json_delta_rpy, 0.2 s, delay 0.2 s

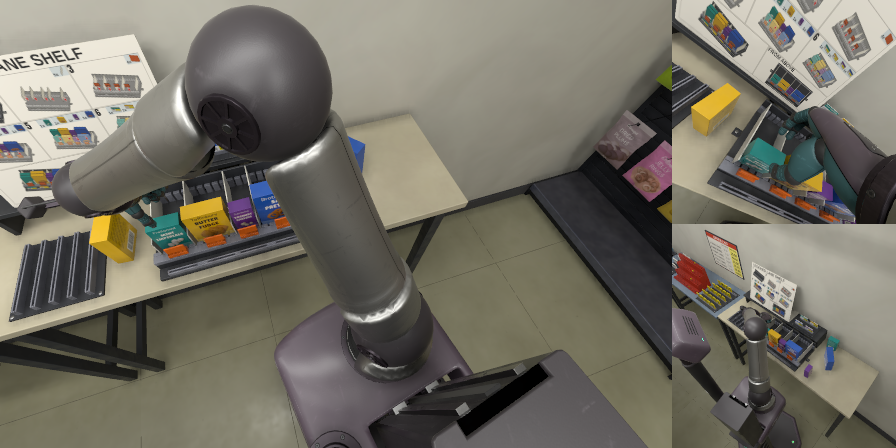R 503 294 147, 0 1 -100, 99 -16 0, 47, tips 15 16 125, 23 78 126, 6 78 126, -10 40 66, -22 39 60. Base. Camera 2 123 694, 45 -24 -86, -47 -88 0

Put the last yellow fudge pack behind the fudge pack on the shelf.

{"arm": {"position": {"x": 0.6, "y": -1.4, "z": 0.1}}, "base": {"forward": -1.9, "left": 5.9, "turn_left": 0.0}}
